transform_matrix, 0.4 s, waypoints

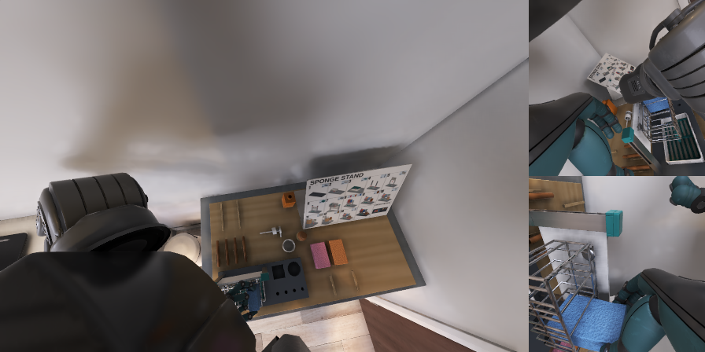R 76 -40 223, 75 -40 -52, 52 85 9, 49, tips 15 15 125, 24 79 126, 6 79 126, -10 41 64. L -78 74 270, 20 2 -98, -98 8 -20, 52, tips 15 -13 125, 23 -81 126, 7 -80 125, -10 -40 66. Base. Camera 197 45 887, 25 30 -92, 77 -64 0
right matrix: -0.412 0.517 0.750 0.076 0.335 0.852 -0.403 -0.040 -0.847 0.086 -0.524 0.223; gripper: 0.049; thumb: 0.015 0.015 0.125; index: 0.024 0.079 0.126; middle: 0.006 0.079 0.126; ring: -0.010 0.041 0.064
left matrix: -0.079 -0.977 0.200 -0.078 -0.996 0.084 0.018 0.074 -0.034 -0.198 -0.980 0.270; gripper: 0.052; thumb: 0.015 -0.013 0.125; index: 0.023 -0.081 0.126; middle: 0.007 -0.080 0.125; ring: -0.010 -0.040 0.066
base: 0.000 0.000 0.000

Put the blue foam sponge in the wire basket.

right matrix: -0.413 0.517 0.749 0.076 0.336 0.852 -0.403 -0.039 -0.846 0.085 -0.526 0.210; gripper: 0.034; thumb: 0.015 0.017 0.125; index: 0.024 0.077 0.126; middle: 0.006 0.078 0.125; ring: -0.010 0.041 0.063
left matrix: -0.079 -0.977 0.201 -0.078 -0.996 0.084 0.018 0.074 -0.034 -0.198 -0.980 0.271
